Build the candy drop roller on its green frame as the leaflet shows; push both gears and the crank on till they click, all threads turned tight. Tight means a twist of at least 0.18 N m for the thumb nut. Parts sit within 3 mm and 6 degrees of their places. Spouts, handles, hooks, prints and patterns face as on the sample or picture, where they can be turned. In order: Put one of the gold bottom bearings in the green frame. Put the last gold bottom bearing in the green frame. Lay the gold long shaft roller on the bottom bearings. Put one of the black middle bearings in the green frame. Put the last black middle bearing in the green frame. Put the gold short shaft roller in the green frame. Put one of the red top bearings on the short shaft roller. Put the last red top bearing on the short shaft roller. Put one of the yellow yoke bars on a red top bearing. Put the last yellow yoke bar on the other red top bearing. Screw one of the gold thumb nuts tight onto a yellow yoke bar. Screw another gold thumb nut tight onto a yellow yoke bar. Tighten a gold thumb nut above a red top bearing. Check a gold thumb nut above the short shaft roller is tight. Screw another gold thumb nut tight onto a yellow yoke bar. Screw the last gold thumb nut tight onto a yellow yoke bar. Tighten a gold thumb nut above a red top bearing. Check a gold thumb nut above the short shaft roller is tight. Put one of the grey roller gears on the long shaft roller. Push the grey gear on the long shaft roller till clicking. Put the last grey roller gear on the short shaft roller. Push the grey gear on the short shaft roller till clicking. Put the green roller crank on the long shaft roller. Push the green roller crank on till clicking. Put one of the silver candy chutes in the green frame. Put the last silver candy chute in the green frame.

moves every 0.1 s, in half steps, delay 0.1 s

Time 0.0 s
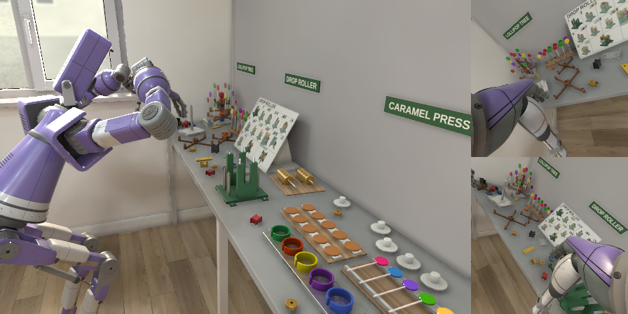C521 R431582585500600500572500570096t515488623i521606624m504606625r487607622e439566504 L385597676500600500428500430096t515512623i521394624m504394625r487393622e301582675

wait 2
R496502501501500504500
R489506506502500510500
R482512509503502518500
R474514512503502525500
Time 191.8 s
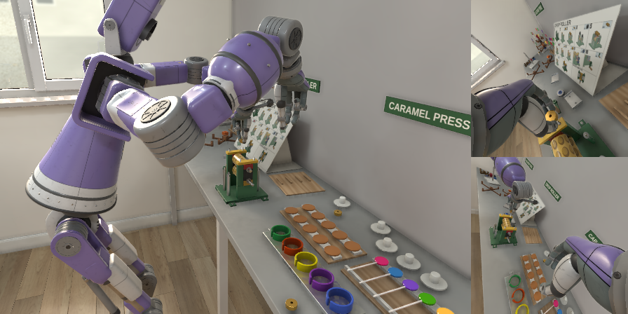C521 R530552449500600500549500587037t515521624i523573625m506573625r490540566e471541387 L507600563500600500527500404019t515469624i524436625m506435624r490458556e460536588

L500500500
hold
hold
L499506498
L499510496e501494497
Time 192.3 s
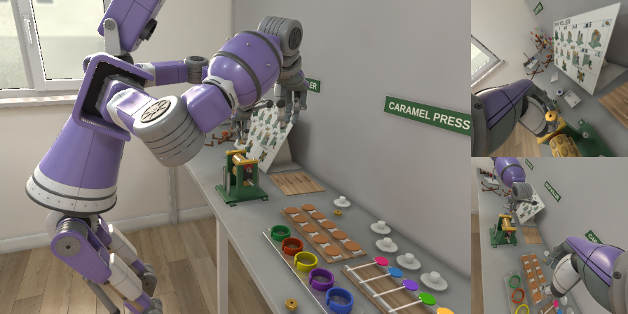C521 R530551449501600500549500587037t515521624i523573625m506573625r490540566e471541387 L507600563500600500526500403019t515469624i524436625m506435624r490458556e460536587

L499512496e502490495
L499508498e502488495
L499510498e502490495
L499512498e502490495
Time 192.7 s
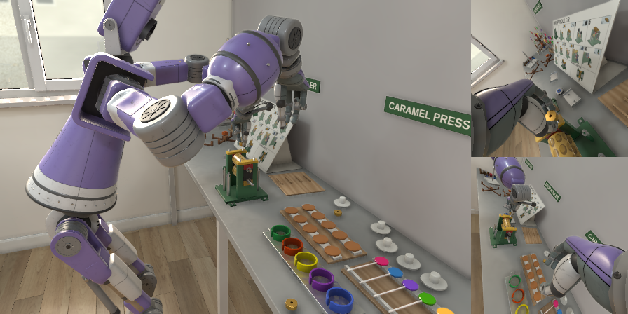C521 R530551449501600500549500587037t515521624i523573625m506573625r490540566e471541387 L507602563500600500526500403019t515469624i524436625m506435624r490458556e461535586

L501510497e502490495
L500510500e502492495
L500500500e500500500
hold
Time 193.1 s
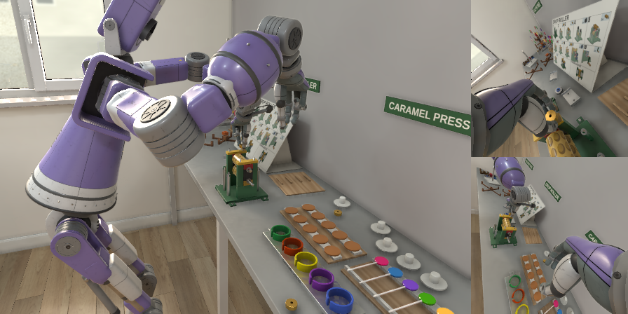C521 R530551449501600500549500587037t515521624i523573625m506573625r490540566e471541387 L507604563500600500526500403019t515469624i524436625m506435624r490458556e462533585

hold
hold
hold
hold
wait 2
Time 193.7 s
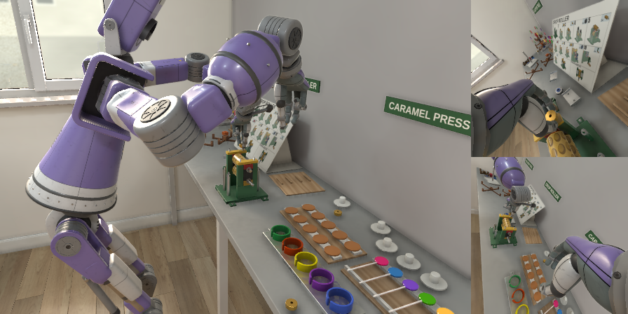C521 R530551449501600500549500587037t515521624i523573625m506573625r490540566e471541387 L507604563500600500526500403019t515469624i524436625m506435625r490458556e461533586

L500502500497500499500e500492500
L500504500e499488498
L500506500e502488495
L500506500e502492495
L499508498
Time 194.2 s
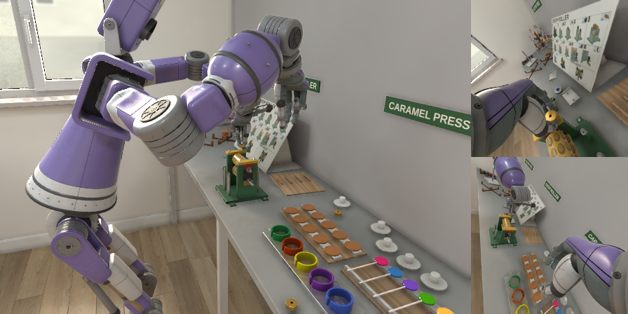C521 R530551449501600500549500587037t515521624i523573625m506573625r490540566e471541387 L507604563501600499526499403019t515469624i524436625m506435625r490458556e461531585

L501502497
L499506498
L500500500
hold
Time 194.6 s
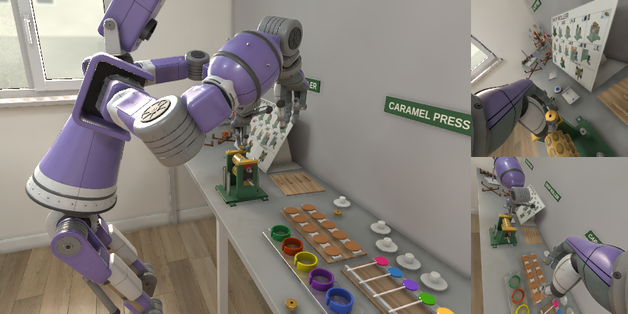C521 R530551449501600500549500587037t515521624i523573625m506573625r490540566e471541387 L507605563501600499526499403019t515469624i524436625m506435625r490458556e462531585

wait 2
Li498509497m500507498r500499500
hold
L499498498500502500500
L499498498501524502500
L499500498501556502500
L499500498500586500500e472476534
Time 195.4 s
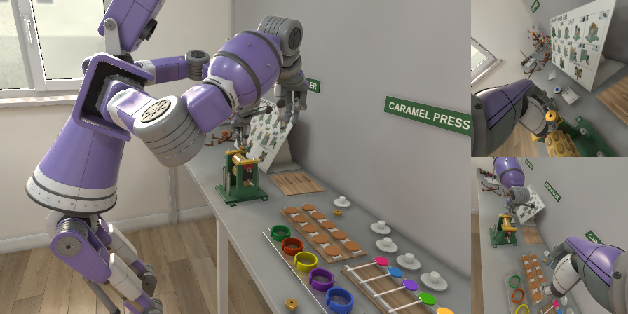C521 R530551449501600500549500587037t515521624i523573625m506573625r490540566e471541387 L507605563500600500521500402019t515469624i524436625m507435625r490457556e461531585

L497500499500606500500
L497500499500614500500e443468560
L497500499500616500500
L497500499498614501500e425484567
